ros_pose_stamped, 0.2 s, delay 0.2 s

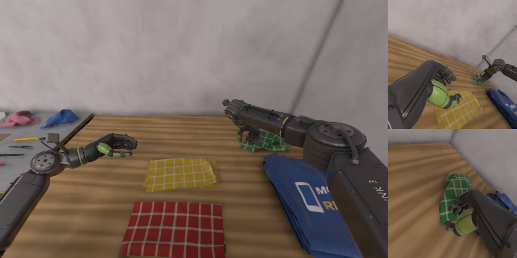R 663 -244 831, 7 3 -100, 32 -95 0, 26, tips 15 26 125, 21 67 125, 4 68 125, -13 68 122, -27 69 110. L 497 225 929, -2 -96 -27, -99 5 -9, 34, tips 15 -22 124, 21 -71 126, 4 -71 125, -13 -72 122, -28 -74 109. Base. Head 0 36. Camera 110 1 1295, 81 0 -59, 0 -100 0
right_pose: {position: {x: 0.6631, y: -0.2436, z: 0.8309}, orientation: {x: -0.986, y: -0.164, z: -0.036, w: 0.007}}
right_gripper: {position: 0.0263}
right_thumb: {thumb_x: 0.0146, thumb_y: 0.0261, thumb_z: 0.1246}
right_index: {index_x: 0.0208, index_y: 0.0669, index_z: 0.1255}
right_middle: {middle_x: 0.0042, middle_y: 0.0679, middle_z: 0.1253}
right_ring: {ring_x: -0.0127, ring_y: 0.0679, ring_z: 0.1218}
right_little: {little_x: -0.0272, little_y: 0.0692, little_z: 0.1096}
left_pose: {position: {x: 0.4973, y: 0.2248, z: 0.9292}, orientation: {x: 0.529, y: -0.596, z: 0.442, w: 0.411}}
left_gripper: {position: 0.0342}
left_thumb: {thumb_x: 0.0150, thumb_y: -0.0220, thumb_z: 0.1243}
left_index: {index_x: 0.0211, index_y: -0.0713, index_z: 0.1256}
left_middle: {middle_x: 0.0041, middle_y: -0.0713, middle_z: 0.1253}
left_ring: {ring_x: -0.0126, ring_y: -0.0722, ring_z: 0.1217}
left_little: {little_x: -0.0275, little_y: -0.0743, little_z: 0.1089}
base: {forward: 0.0000, left: 0.0000, turn_left: 0.000}
head: {pan: 0.000, tilt: 0.628}

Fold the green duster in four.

right_pose: {position: {x: 0.6616, y: -0.2445, z: 0.8012}, orientation: {x: -0.986, y: -0.165, z: -0.036, w: 0.007}}
right_gripper: {position: 0.0269}
right_thumb: {thumb_x: 0.0148, thumb_y: 0.0261, thumb_z: 0.1247}
right_ring: {ring_x: -0.0127, ring_y: 0.0680, ring_z: 0.1218}
right_little: {little_x: -0.0271, little_y: 0.0693, little_z: 0.1097}
left_pose: {position: {x: 0.4974, y: 0.2248, z: 0.9294}, orientation: {x: 0.529, y: -0.596, z: 0.442, w: 0.411}}
left_gripper: {position: 0.0340}
left_thumb: {thumb_x: 0.0151, thumb_y: -0.0217, thumb_z: 0.1246}
left_index: {index_x: 0.0206, index_y: -0.0720, index_z: 0.1253}
left_middle: {middle_x: 0.0041, middle_y: -0.0718, middle_z: 0.1254}
left_ring: {ring_x: -0.0123, ring_y: -0.0718, ring_z: 0.1211}
left_little: {little_x: -0.0274, little_y: -0.0743, little_z: 0.1089}
base: {forward: 0.0001, left: 0.0000, turn_left: 0.000}
head: {pan: 0.000, tilt: 0.630}
